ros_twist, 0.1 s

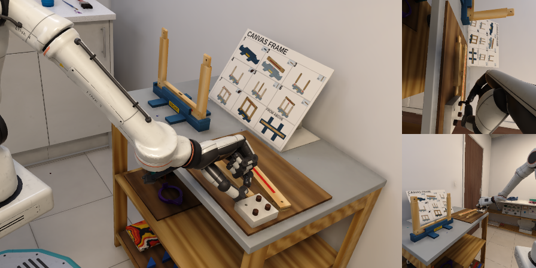R 443 -557 69, 31 -73 -61, 95 29 13, 0, tips 24 50 154, 26 80 157, 9 64 89, -14 60 80, -31 59 72. Base. Camera -251 -862 671, 70 48 -52, 61 -79 10

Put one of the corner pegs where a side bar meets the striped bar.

twist: {linear: {x: 0.114, y: 0.200, z: 0.015}, angular: {x: 0.56, y: -0.71, z: -0.39}}
gripper: {position: 0.000}
thumb: {thumb_x: 0.000, thumb_y: 0.000, thumb_z: 0.000}
index: {index_x: 0.000, index_y: -0.011, index_z: -0.008}
middle: {middle_x: 0.000, middle_y: 0.000, middle_z: 0.000}
ring: {ring_x: 0.000, ring_y: 0.000, ring_z: 0.000}
little: {little_x: 0.000, little_y: 0.000, little_z: 0.000}
cmd_vel: {linear: {x: 0.000, y: 0.000}, angular: {z: 0.00}}
